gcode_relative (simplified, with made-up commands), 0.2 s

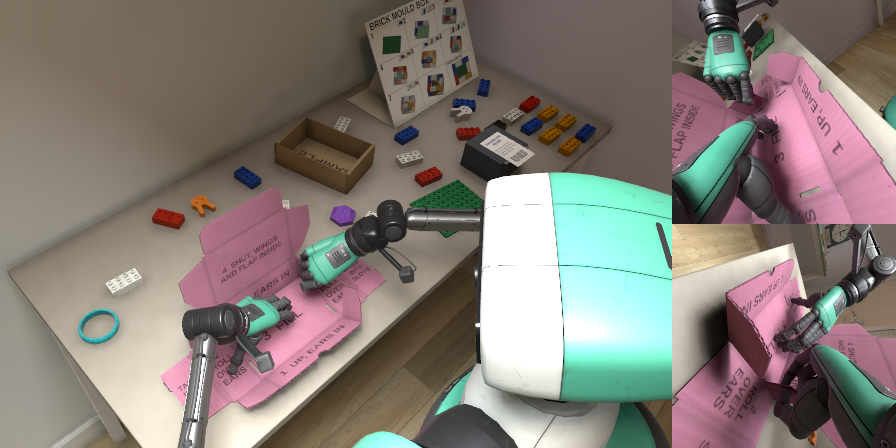R 515 -114 36, 56 0 -83, 0 100 0, 0, tips 18 38 106, 19 52 108, 7 45 62, -10 42 56, -22 42 51. L 478 45 3, 8 0 -100, -13 99 -1, 96, tips 14 29 113, 21 -122 114, 4 -124 113, -13 -122 111, -28 -117 92. Base. Camera 8 378 945, 46 -51 -73, -70 -71 5

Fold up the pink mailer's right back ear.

T1 G91 G1 X-6.7 Y0.1 Z-11.5 A0.3 B-2.6 C0.0 S0.0
